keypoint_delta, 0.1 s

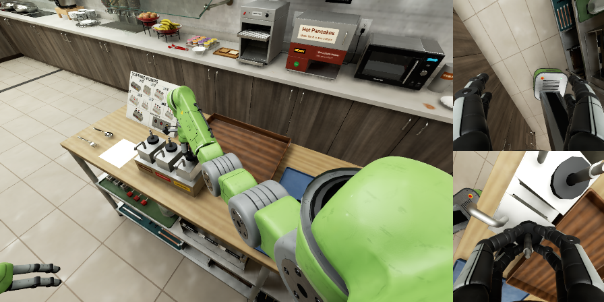R -153 603 597, 0 100 0, -13 0 99, 16, tips 18 -15 147, 18 16 147, -18 15 147, -18 -15 147. L -510 601 94, 0 100 0, 82 0 57, 126, tips 18 74 147, 18 -74 147, -18 -74 147, -18 74 147. Base. Head -35 45. Camera 790, 0 71 71, 100 0 0

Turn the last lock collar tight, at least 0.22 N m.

R501507500488499494512500502t500500500i500501500m500499500r500501500 L500500501500500500500500500 B500500500
